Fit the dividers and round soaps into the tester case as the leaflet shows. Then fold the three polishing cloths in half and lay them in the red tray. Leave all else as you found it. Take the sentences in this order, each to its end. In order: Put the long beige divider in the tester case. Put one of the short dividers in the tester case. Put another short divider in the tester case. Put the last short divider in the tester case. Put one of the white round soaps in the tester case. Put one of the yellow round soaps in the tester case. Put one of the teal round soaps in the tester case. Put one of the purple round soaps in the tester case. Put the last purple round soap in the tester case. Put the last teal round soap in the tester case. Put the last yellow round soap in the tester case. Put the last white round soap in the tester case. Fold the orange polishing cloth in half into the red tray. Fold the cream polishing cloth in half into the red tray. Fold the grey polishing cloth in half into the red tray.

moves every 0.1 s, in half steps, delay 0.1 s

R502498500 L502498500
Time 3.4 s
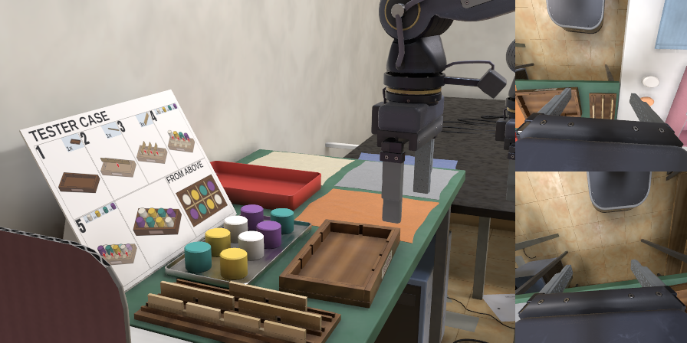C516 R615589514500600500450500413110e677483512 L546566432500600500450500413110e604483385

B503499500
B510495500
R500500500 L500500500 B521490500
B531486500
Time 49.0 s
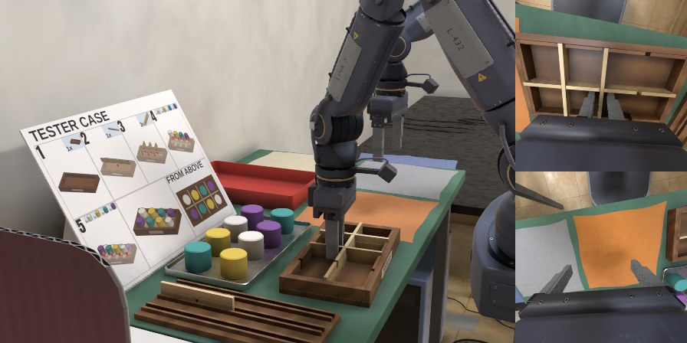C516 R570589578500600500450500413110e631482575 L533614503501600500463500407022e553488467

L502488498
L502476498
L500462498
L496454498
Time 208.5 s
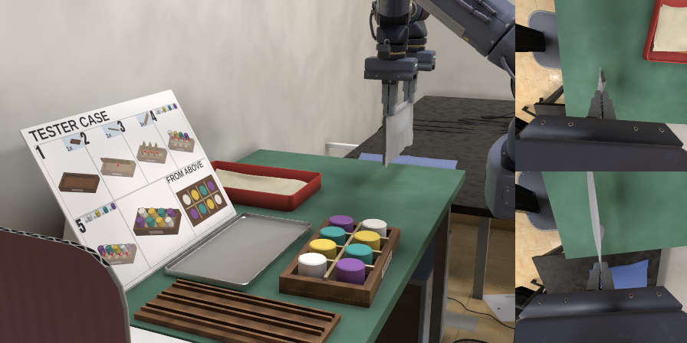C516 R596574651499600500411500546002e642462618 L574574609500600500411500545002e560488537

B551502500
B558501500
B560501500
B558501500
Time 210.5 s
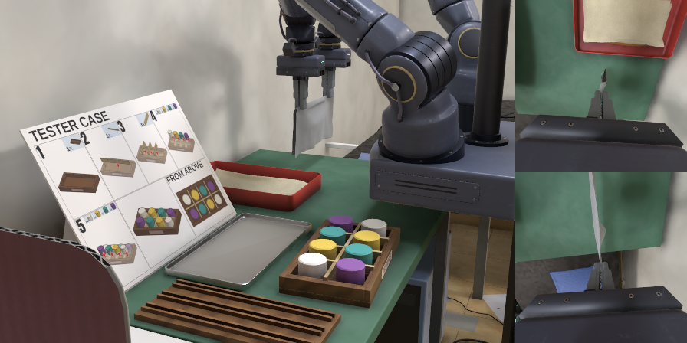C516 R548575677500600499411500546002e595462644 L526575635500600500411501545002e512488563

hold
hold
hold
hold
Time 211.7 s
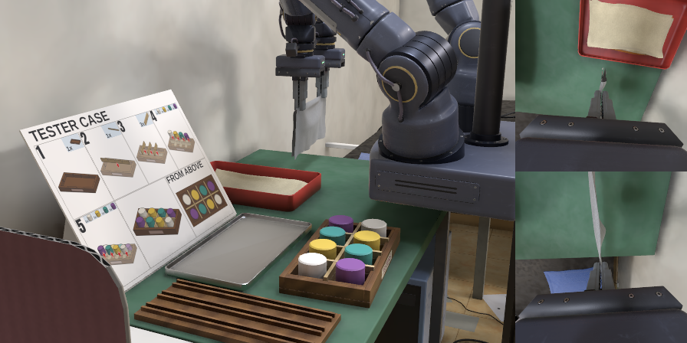C516 R542574673499600500407499537002e593463643 L525574630500600501407499536002e513484558

R455494469502476504500 L495494457502476502500
R454494466502474504500 L495496457502474500500
R450496464502472504500 L493496455502472502500
R446496461502470504500 L493496453500472502500
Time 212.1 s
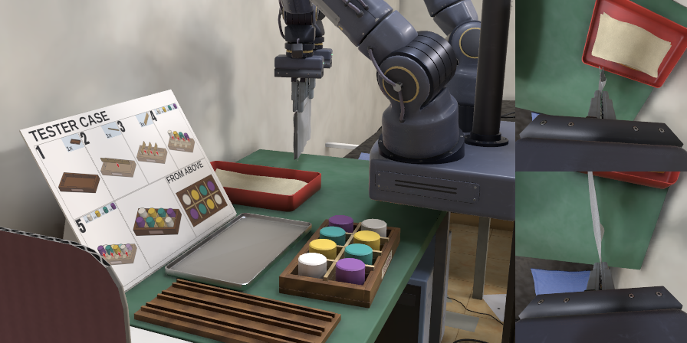C516 R532574667496600500402496519002e589464642 L524574621498600502402498518002e514479551

R445496457499470506500 L493496453500470502500
R443496455499470506500 L493498455502470504500
R443496453499470506500 L495498455502470504500
R443496451499468506500 L495498455502468504500
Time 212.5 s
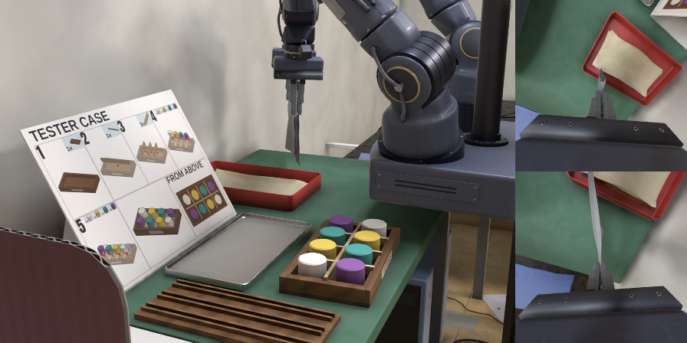C516 R520573658493600499400493496002e583466640 L522573611495600502400495496002e517474543

R441498451499468506500 L493498457502468504500
R442498449499468506500 L493498459500468504500e511488475
R440498447499468508500 L493498461500468504500
R442498445499468508500 L492498463499470506500
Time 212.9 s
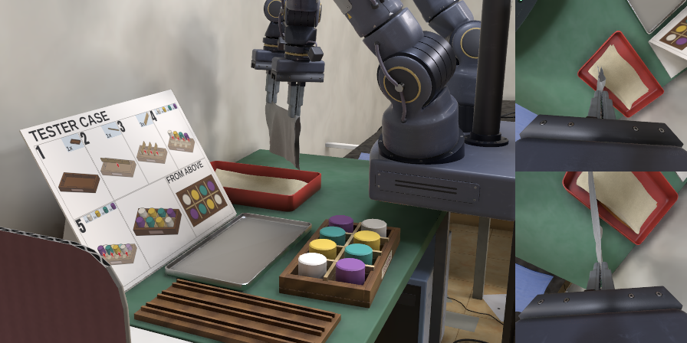C516 R506573647490599496405489472002e576470638 L520573602491600502405492471002e521470537

R444498443497468508500 L492500463499470506500
R446500445497470506500 L492500467499470506500
R446502445497470506500 L490502469499470506500
R448502444497470508500 L489502471499470506500
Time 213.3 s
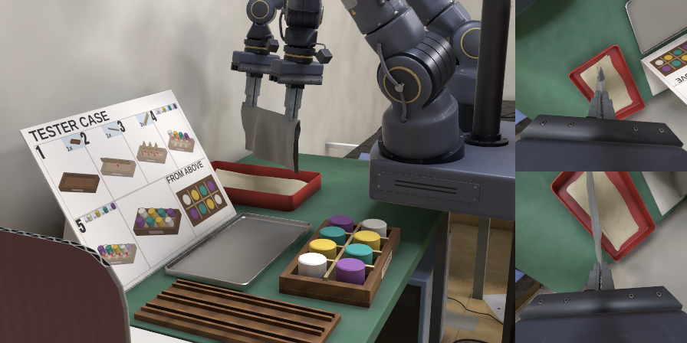C516 R494573635486599491415484450002e569475636 L518573594487599499414488450002e525467533

R450502444495472507500 L491502471498470504500
R454502446495472505500 L491502473498472504500
R458502449495474505500 L489504477497474506500
R460502449495476505500 L490504479497476506500
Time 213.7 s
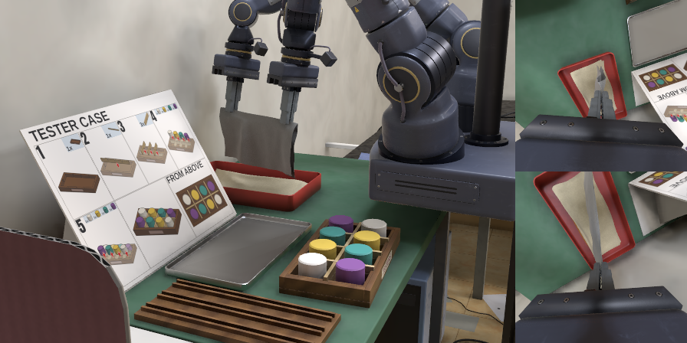C516 R482574622485598485429479433002e561481634 L515574588484599495428485432002e527465531

R463504451495476505500 L490504479498478504500
R465504454495478505500 L490504481498478504500
R469502458498480504500 L492504485498480504500
R472502460498482504500 L492504485498482504500
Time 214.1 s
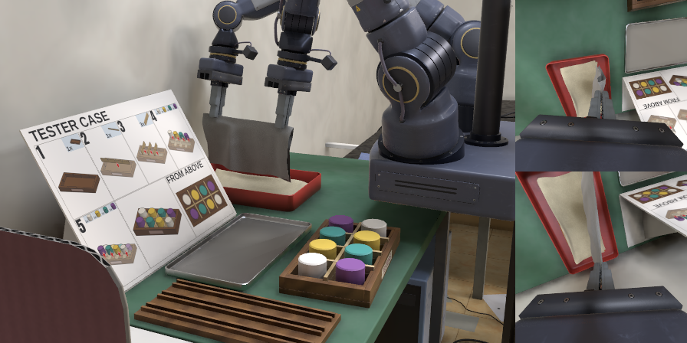C516 R474575612485597479442474422002e555488632 L512575584482598491442482421002e528465531

R476502465496484504500 L493502487498484504500
R479502469496486504500 L493502489498484504500
R483502476498488504500 L495502491498488502500
R486500478498490504500 L497502494498490502500
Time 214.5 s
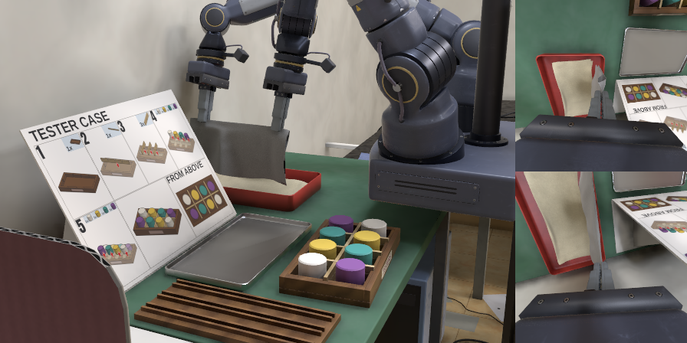C516 R468576604487596475453471416002e550495629 L509576581480597487454479414002e528465532

R493498487
R500498498
R502498502500500500500
hold
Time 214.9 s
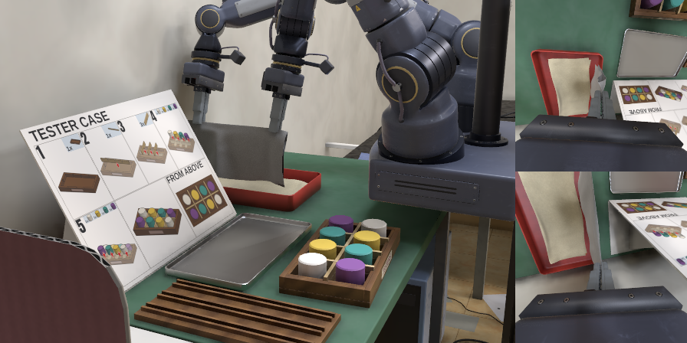C516 R466576601487595473458470415002e548497628 L509576580480597485458478412002e528465533

hold
hold
hold
hold
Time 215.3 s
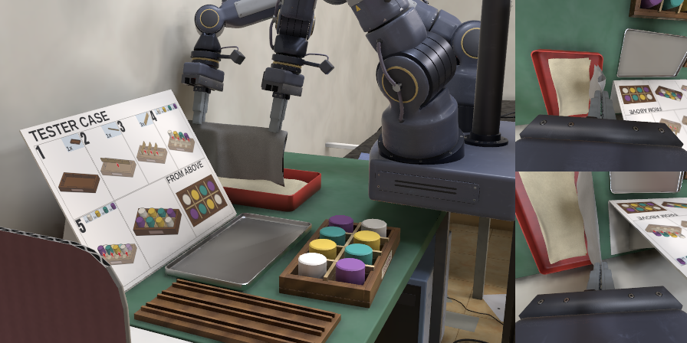C516 R466576601487595473458470414002e548498628 L509576580480597485458478412002e528465533

hold
hold
hold
hold
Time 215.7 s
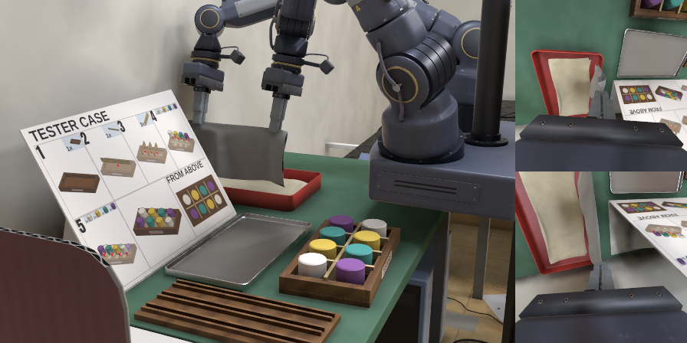C516 R466576601487595473458470415002e548498628 L509576580480597485458478412002e528465533

hold
hold
R500510496 L502512496
R499524494 L501524492
R498530496 L501530494
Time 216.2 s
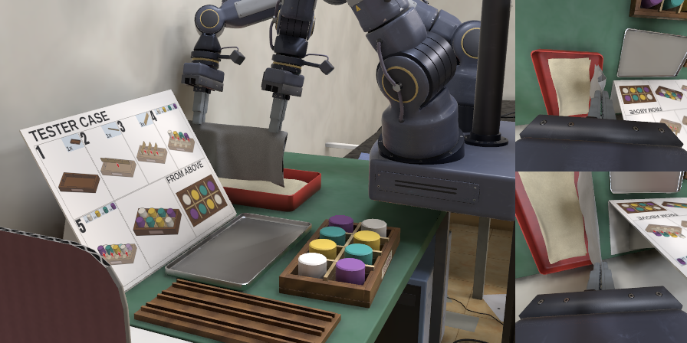C516 R466577600487595473458470415002e548498627 L509577580480597485458478412002e527465533

R500526500 L502528498
R502526502 L504528500
R504526502 L506526503
R505524507 L507524505
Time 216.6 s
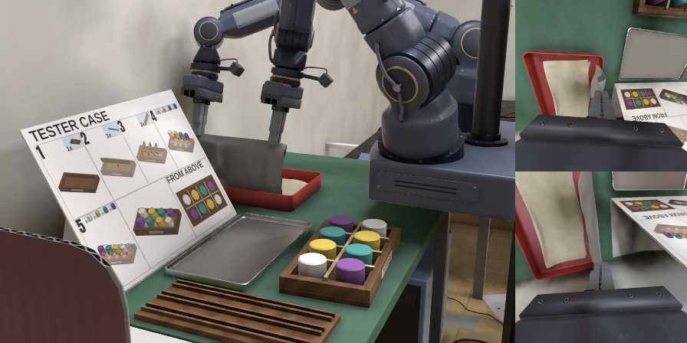C516 R465583600487595473458470415002e546501627 L508584579480597485458478412002e524467537

R507522509 L509522507
R506520515 L511520513e482516518
R510518519 L512518518e483516522
R512518522 L514520522
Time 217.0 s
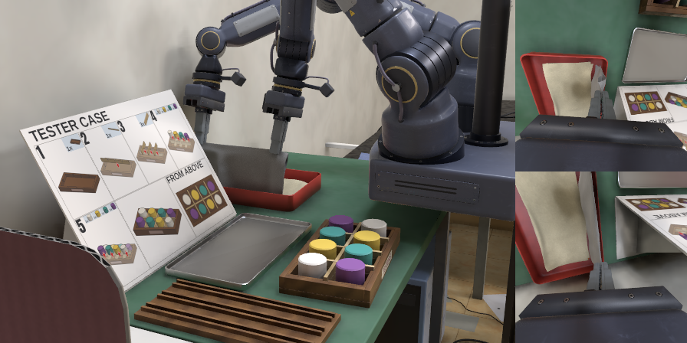C516 R466589601487595473458470415002e546503628 L509589581480597485458478412002e522470541

R511518523 L515520524
R513522526 L515524524
R513522528 L515524526
R515522528 L517524528
